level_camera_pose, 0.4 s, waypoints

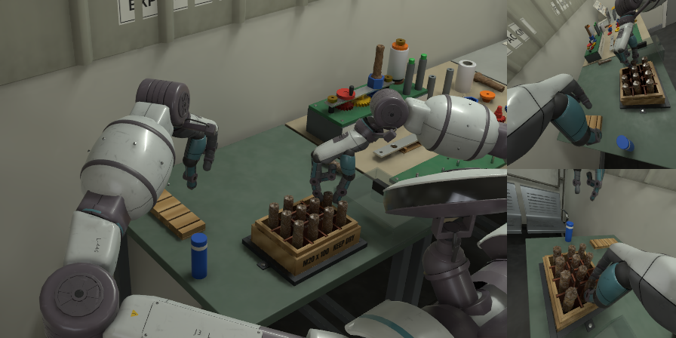R 212 1009 1436, -6 97 -25, -99 -3 10, 8, tips 21 38 153, 24 76 155, 9 55 79. L -87 873 1318, -1 100 0, -37 0 -93, 34, tips 21 -20 153, 21 -95 155, 9 -54 93. Base. Camera 1126, 2 55 84, 100 -3 0
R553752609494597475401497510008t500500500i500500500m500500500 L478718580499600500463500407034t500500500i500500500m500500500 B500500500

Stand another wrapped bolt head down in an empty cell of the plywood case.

R553746609494597475401497510010t500498500i500502500m500500501 L478718579i500501500
